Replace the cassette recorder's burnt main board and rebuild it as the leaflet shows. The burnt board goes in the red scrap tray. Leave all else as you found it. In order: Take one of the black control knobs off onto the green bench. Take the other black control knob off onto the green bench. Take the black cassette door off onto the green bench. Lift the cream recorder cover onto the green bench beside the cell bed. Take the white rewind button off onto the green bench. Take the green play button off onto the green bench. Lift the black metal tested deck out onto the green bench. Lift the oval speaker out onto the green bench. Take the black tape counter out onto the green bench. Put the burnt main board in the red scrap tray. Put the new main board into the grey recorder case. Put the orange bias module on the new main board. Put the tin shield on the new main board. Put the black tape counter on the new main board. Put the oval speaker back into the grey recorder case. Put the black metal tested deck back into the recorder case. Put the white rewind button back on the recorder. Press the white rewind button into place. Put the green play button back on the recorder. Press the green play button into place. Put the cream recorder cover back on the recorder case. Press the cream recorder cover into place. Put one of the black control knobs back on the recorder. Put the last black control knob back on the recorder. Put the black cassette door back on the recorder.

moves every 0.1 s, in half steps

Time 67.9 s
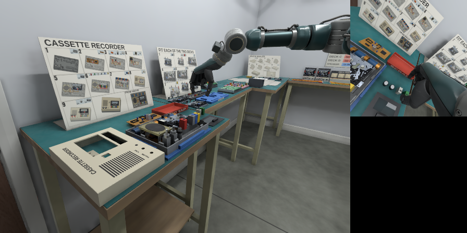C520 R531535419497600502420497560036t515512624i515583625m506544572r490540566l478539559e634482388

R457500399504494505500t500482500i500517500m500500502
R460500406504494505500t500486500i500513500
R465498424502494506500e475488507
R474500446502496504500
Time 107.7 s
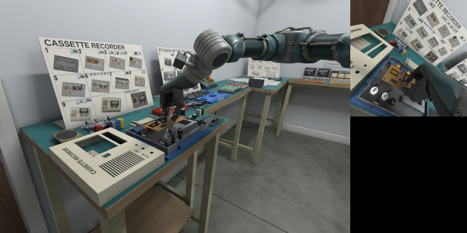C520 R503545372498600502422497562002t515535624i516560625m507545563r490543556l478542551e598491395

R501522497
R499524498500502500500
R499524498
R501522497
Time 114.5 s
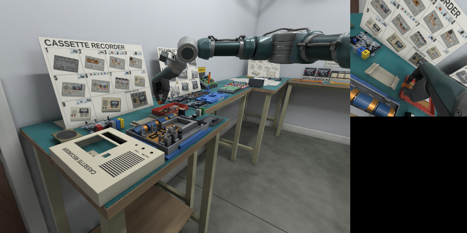C520 R492544417500600500420500560001t515535624i516557625m506545563r490542556l478541551e596491395

R496500384
R499500385
R499498385
R499498385
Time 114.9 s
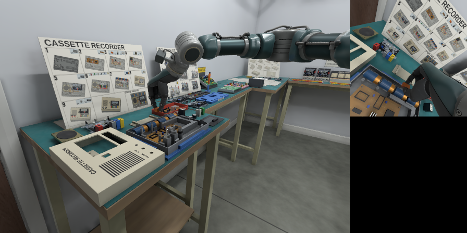C520 R491544392500600500420500560001t515535624i516557625m506545563r490543556l478542551e594490395

R499500385
R497504388e458494494
R498508399e455494491
R499524433
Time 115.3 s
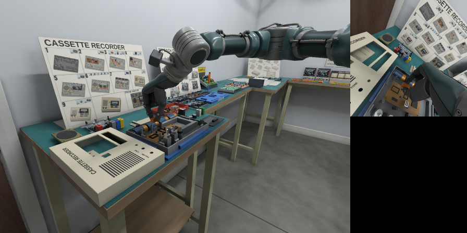C520 R491545367500600500420499560001t515535624i516557625m506545563r490543556l478542551e585489393

R500538470
R501528491
hold
hold
hold
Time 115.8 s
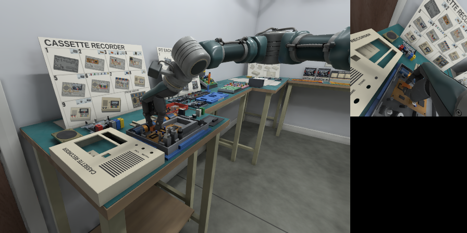C520 R491550366500600500420500560001t515535624i516557625m506545563r490543556l478542551e583492393

R499508498508506503500
R499518498515510504500
R500518496519506505500
R500512496520502507500
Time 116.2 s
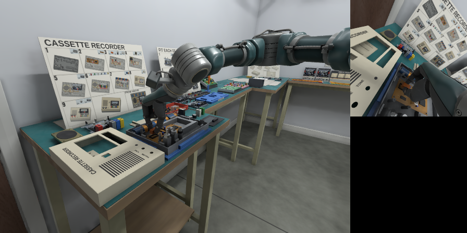C520 R491553366497600509423492563001t515535624i516557625m506545563r490543556l478542551e580493392

R501510497
R501510497504500500500
R502506495
R501504491
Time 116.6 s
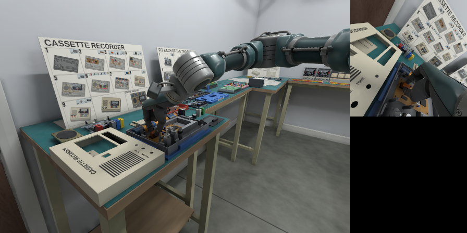C520 R491555366496599514423488563001t515535624i516557625m506545563r490543556l478542551e579495392

R500502496488500497500
R499502503478500494500
R498502505480500493500
R497502503488500497500t502511497
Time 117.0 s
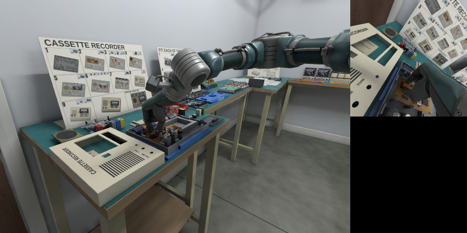C520 R491555366499600504423496564001t515535624i516557625m506545563r490543556l478542551e581495393

R498502501493500499500e505496502
hold
hold
R501500497
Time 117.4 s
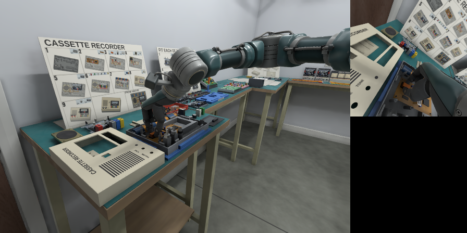C520 R490556366500600500423500564001t515535624i516557625m506545563r490543556l478542551e582494393

Rt502508498i501493498
Rt500503499i500498499
Rt500499500i500501500
Rt500499500i500501500
Rt500498500i500501500
Rt500498500i500502500
Rt500497500i499503500
Rt500498500m500500502r500499501l500499501
